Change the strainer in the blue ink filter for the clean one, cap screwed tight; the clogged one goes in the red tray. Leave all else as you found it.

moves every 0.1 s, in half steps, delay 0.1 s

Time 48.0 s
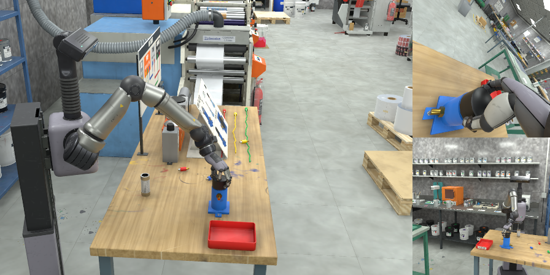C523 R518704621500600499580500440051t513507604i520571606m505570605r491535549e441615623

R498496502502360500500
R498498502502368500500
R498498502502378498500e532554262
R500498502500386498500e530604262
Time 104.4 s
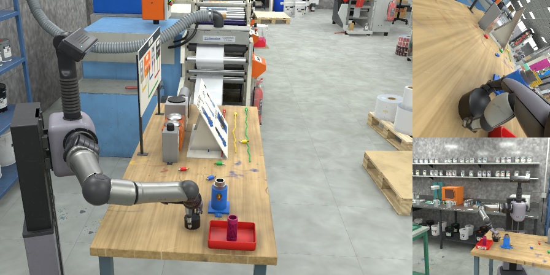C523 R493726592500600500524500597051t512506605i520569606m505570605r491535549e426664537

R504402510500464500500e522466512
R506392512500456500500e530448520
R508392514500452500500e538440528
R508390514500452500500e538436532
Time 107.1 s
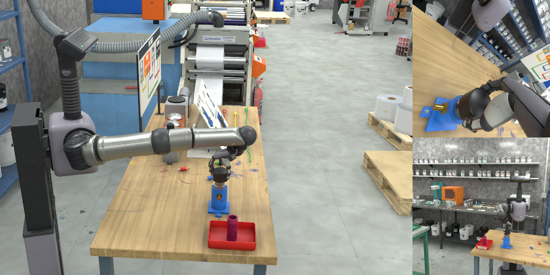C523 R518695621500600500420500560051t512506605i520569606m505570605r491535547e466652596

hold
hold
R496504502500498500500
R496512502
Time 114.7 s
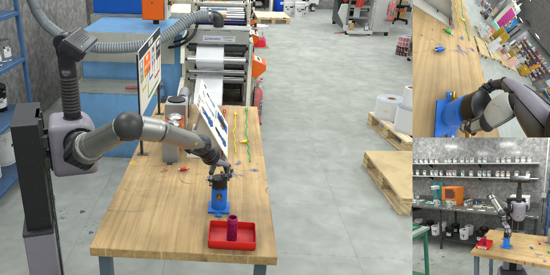C523 R517703622499600499574501567064t513501605i520578605m505578605r492534555e446630565

R500498494502360500500
R498498498504356500500
R498498504504354500500
R498498504504354500500
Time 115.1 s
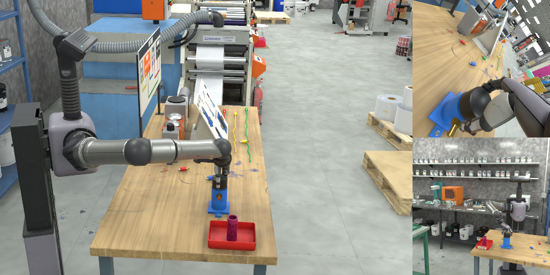C523 R518702620499600498508502600064t513501605i520578605m505578605r492534555e454647565

R496498504502354500500
R496498504502374500500
R494498506500416500500
hold
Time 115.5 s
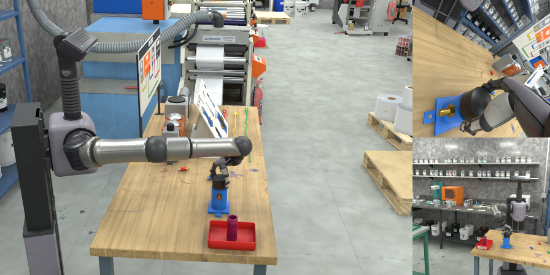C523 R518702620500600500434500575064t513501605i520578605m505578605r492534555e465654586

hold
hold
hold
hold
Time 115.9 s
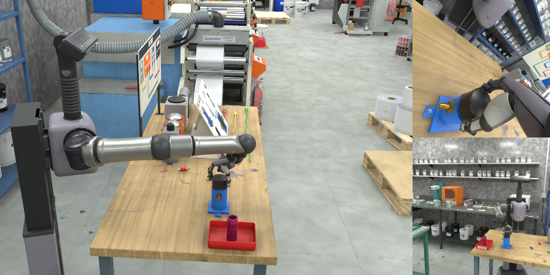C523 R518702621500600501421499562064t513501605i520578605m505578605r492534555e467656592

hold
Rt500505500i500495500m500495500
R498500500500502500500
Ri500495500m500495500
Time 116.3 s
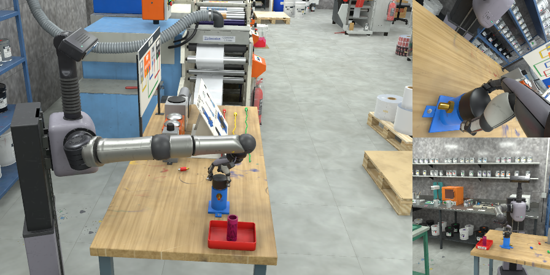C523 R518702621500600500421500562063t513501605i520577605m505577605r492534555e467655593

R498500502500504500500t500504500i500495500m500495500
R498498502t500504500i500495500m500495500
R498498502500504500500t500504500i501500500m501500500
R500498500500516500500t500507500i500497500m500497500r500500499
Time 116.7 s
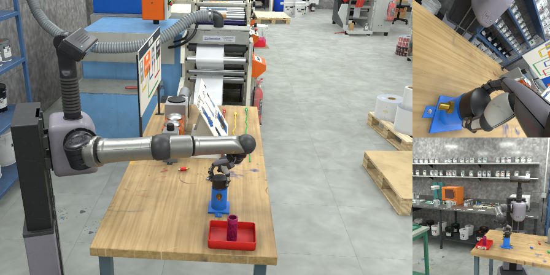C523 R518703621500600500422500563053t513506605i520571605m505572605r492534555e467656592

R500498502500536500500t500514499i499493500m500493499r500500497
R498498500500572500500t501520498i499489499m499489498
R498498500500604500500e454468374
R498498500500628500500t501520497i499488499m500488498r500500498
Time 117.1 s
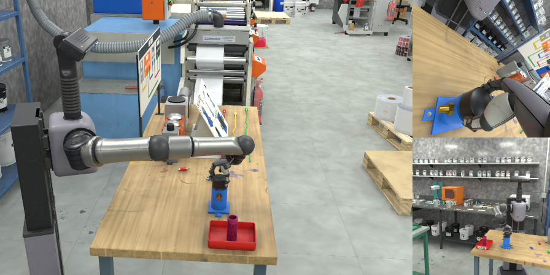C523 R518703621500600500434500575051t513508605i520571605m505572605r492534553e465654586

R498496502500640500500r500500498
R498496502502642500500r500500498
R498496502502642498500i498488499r500500498e430450418
R498496502502638498500
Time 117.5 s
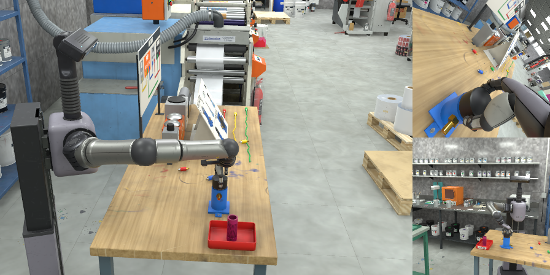C523 R518703621499600498502502600050t513508604i521571605m506572605r492534551e455647566

R498498506502634498500r500501498
R498498506502624498500
R498498506502614500500
R498498502502608500500t503522497i499490499r500501498
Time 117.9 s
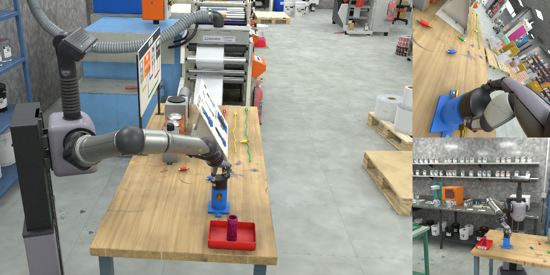C523 R518703621499600499570501571050t512507604i520570605m505570605r492535549e447633563

R498496500500610500500e464376720
R498496500498616500500
R498496500498624500500e464462732
R498496500498632498500t505521497e474498698
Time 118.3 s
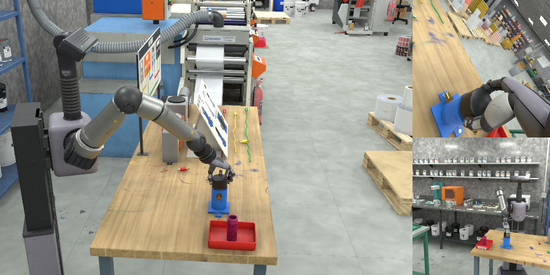C523 R518703621499600500598501517050t512507604i520570605m505571605r491536547e442612594

R498496502498638498500
R498498502498642498500
R498498504498642500500e524554586
R498498504498642500500
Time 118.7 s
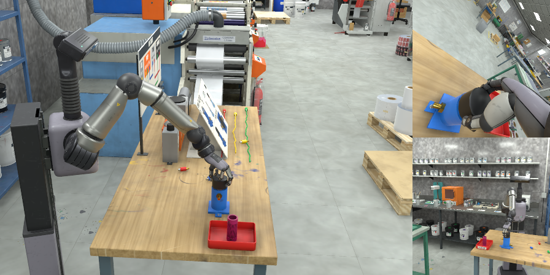C523 R518703620500600500583500445050t515507604i520570605m505570605r491536547e439613623

R498498504500642502500t501522497m499491498
R498498504500642502500
R498498504500642502500
R496498504500640502500
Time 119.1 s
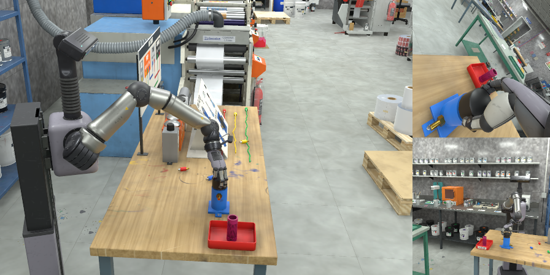C523 R518703620500600500519500402050t514507604i520569605m504570605r491536547e446624631

R496498504500640502500
R496498504500640502500
R496498502500610502500
R496498502500566502500
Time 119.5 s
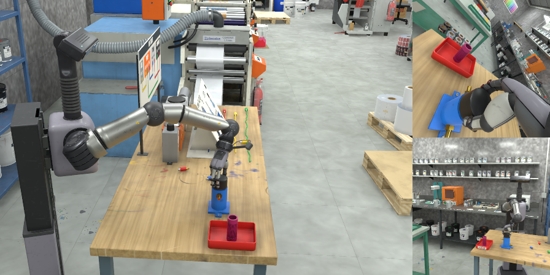C523 R518703621500600500443500418050t513508604i520570605m504571605r491536547e459642628

hold
hold
hold
hold
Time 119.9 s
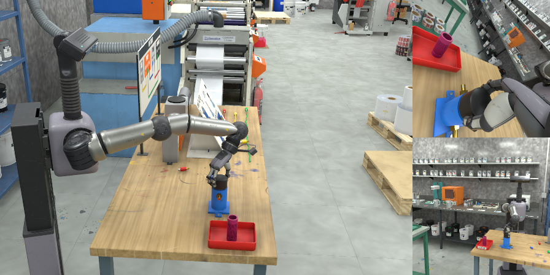C523 R518703621500600499422499437050t513508604i520571605m504571605r491536547e463651623

Rt501514499i499493500m501493499
Rt500503500i500498500m500498500
Rt500499500i500501500m500501500
R498496502500492500500t500498500i500502500m499502500
R498498502500456500500t500497500i500503500m500504500
R498498502500414498500t500494500i500505500m500505500r500500501
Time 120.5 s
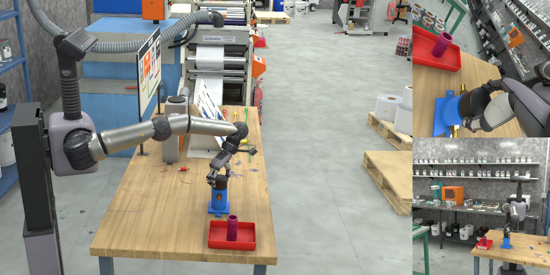C523 R518703621499600500422499437054t513506604i520572605m504573605r491536547e463651623

R496498502500378498500i500506500m501506500r500499504
R494494500500362500500i500503500m501503500e424376536
R494494500498356500500t499499500m501501500r500499505e424382512
R496496502498354500500r500499505
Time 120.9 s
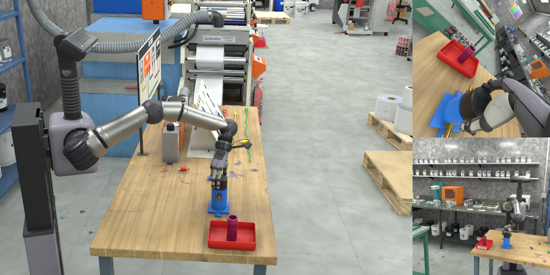C523 R518703621500600500467500406065t513500604i520578605m505579605r492535550e454636631

R496498504500354500500t499501500m500499500
R496498504500354500500
R496498504500356500500r500500501e452428446
R496498504500356498500
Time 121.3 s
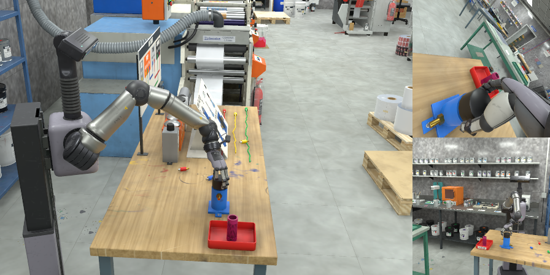C523 R518703621499600500547500412065t513501604i520578605m505578605r492534555e443619629

R496498504502356500500
R496498504502356500500
R496498504502364500500
R498500502502374498500e530526280
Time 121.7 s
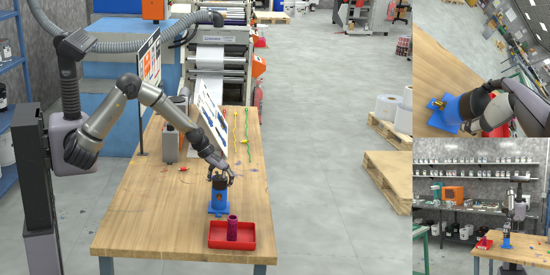C523 R518703621499600499596501474064t512501604i520578605m505578605r492534555e439611615

R500498500502382498500e534572260
R502498500502386498500
R504498498502388500500
R504496494502386500500
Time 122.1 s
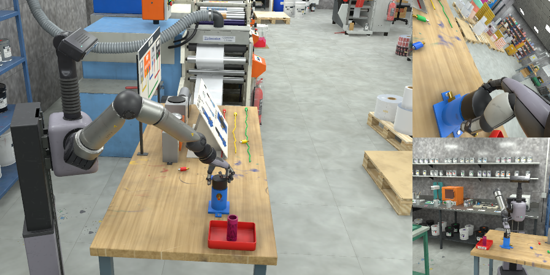C523 R517703622499600499591501542064t512501604i520578605m505578605r492534555e444618579

R504496488502380500500
R500496490502370500500
R498498494502362500500
R498498500504358500500
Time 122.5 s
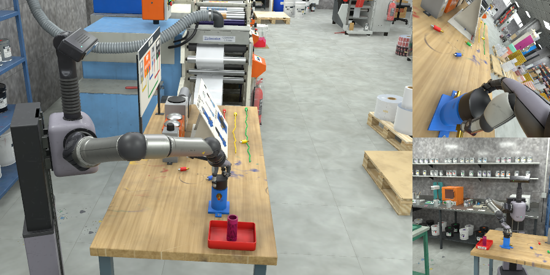C523 R518703621499600498545502589064t512501604i520578605m505578605r492534555e449642561

R498498504504354500500
R498500504504354500500
R496500504502354500500
R496498504502382500500
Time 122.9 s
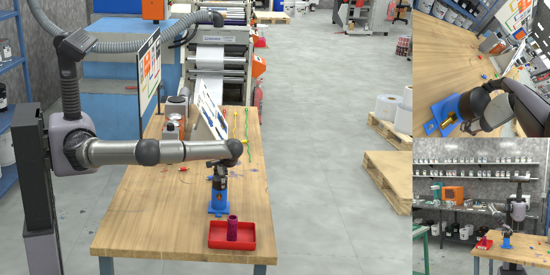C523 R518703621500600499467500594064t512501604i520578605m505578605r492534555e460651574

R494498504500426500500
hold
hold
hold
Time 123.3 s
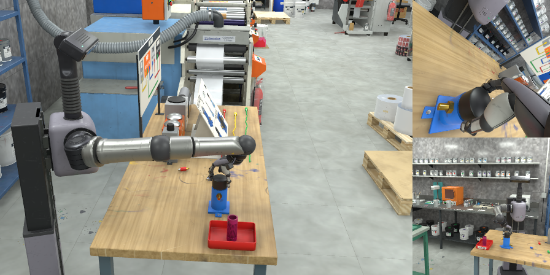C523 R518703621499600501424499565064t512501604i520578605m505578605r492534555e466656591

hold
hold
Rt500501500i500499500m500499500
R498496502t500505500i500495500m500495500
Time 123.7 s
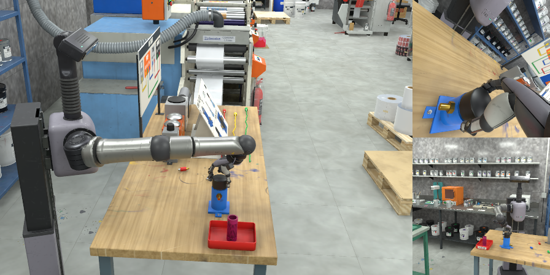C523 R518703621499600500424499565064t512501604i520578605m505578605r492534555e466656591

R498496502500502500500
Rt500505500i500495500m500495500
Rt500505500i500495500m500495500
R498498502500502500500t500505500i500495500m500495500
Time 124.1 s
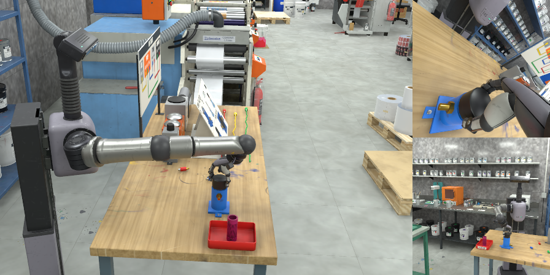C523 R518703621499600500424499565054t513506604i520572605m505572605r492534555e467656591

R498498502500504500500t500503500i500498500m500499500
R500498502500518498500t501511500i499495500m500496499r500500499
R498498502500536498500t501519499i499491500m500492499r500500497
R498498500500572500500t501521497i499490499m500490498
R498498500500604500500t501521497i499488499m500489498e456472378
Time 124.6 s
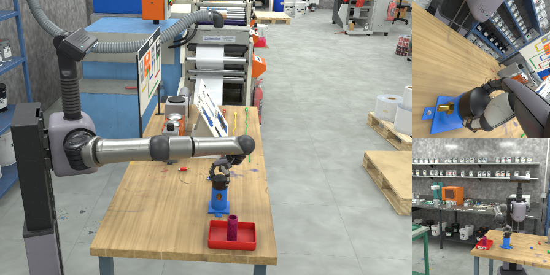C523 R518703621500600500430500571051t513508605i520572605m505571605r492534554e466655588

R498498500500628500500r500500498
R498498502500636500500r500500498
R498498502502640500500r500500498
R498498502502640500500
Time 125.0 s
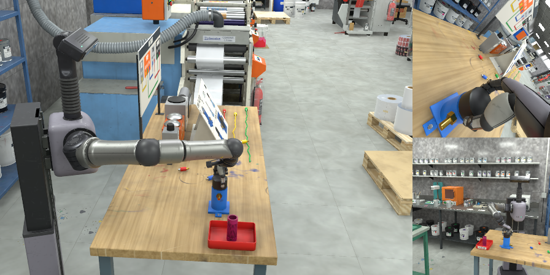C523 R518703621500600499485501599050t512508605i521571605m506571605r492534551e458649569

R498498504502634498500r500501498
R498498506502628498500
R498498508502620498500e464376556
R498498508502614500500t503521497r500501498e468354618
